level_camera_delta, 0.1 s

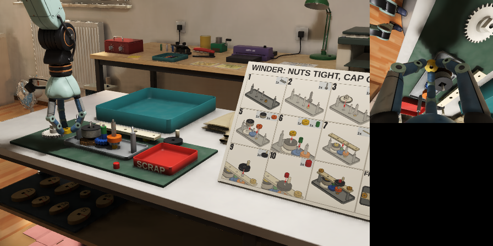R -334 392 1167, 0 100 0, 54 0 84, 22, tips 0 -20 146, 16 9 146, -16 9 146. Base. Camera 460, 0 31 95, 100 1 0

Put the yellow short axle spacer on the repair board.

R479523491500500501485t500508497i489494495m510495495
